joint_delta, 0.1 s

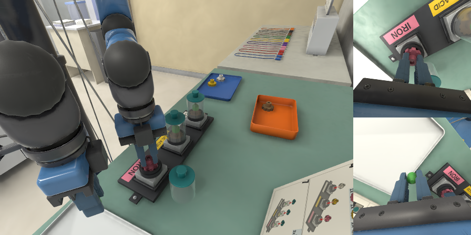R joints 14 -10 118 0 -108 -56, 355 -284 111, 0 0 -100, -66 75 0, 20. L joints -50 17 80 0 -97 0, 375 -141 78, 0 0 -100, 77 64 0, 16. Torso joints 830. Base. Camera 574 -387 403, -35 74 -58, 92 39 -7

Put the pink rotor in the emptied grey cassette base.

R501502498500500499480 L502504476504516498514 B500500500
